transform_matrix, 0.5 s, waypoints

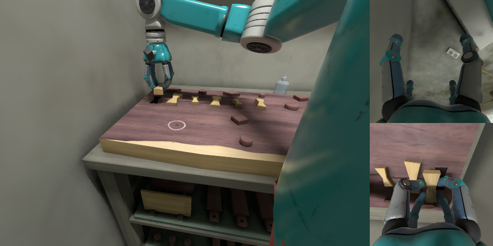R 504 -416 892, -1 -1 -100, 98 -21 -1, 28, tips 0 -20 122, 21 0 123, 0 21 123, -22 0 123. L 44 375 378, 0 0 -100, 0 -100 0, 126, tips 0 73 123, 73 0 123, 0 -73 123, -73 0 123. Base. Head -52 30. Camera 133 -71 1039, 53 -68 -50, -79 -61 0
right matrix: 0.207 0.978 -0.011 0.504 0.978 -0.207 -0.014 -0.416 -0.016 -0.007 -1.000 0.892; gripper: 0.028; thumb: 0.000 -0.020 0.122; index: 0.021 0.000 0.123; middle: 0.000 0.021 0.123; ring: -0.022 0.000 0.123
left matrix: 1.000 -0.002 -0.001 0.044 -0.002 -1.000 -0.001 0.375 -0.001 0.001 -1.000 0.378; gripper: 0.126; thumb: 0.000 0.073 0.123; index: 0.073 0.000 0.123; middle: 0.000 -0.073 0.123; ring: -0.073 0.000 0.123
base: 0.000 0.000 0.000
head: -0.909 0.527

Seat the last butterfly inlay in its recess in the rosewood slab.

right matrix: 0.199 0.980 -0.002 0.528 0.980 -0.199 -0.013 -0.406 -0.014 0.001 -1.000 0.886; gripper: 0.013; thumb: -0.001 -0.013 0.119; index: 0.015 0.001 0.120; middle: -0.004 0.007 0.116; ring: -0.008 0.001 0.117
left matrix: 1.000 -0.002 0.000 0.044 -0.002 -1.000 -0.001 0.375 0.000 0.001 -1.000 0.378
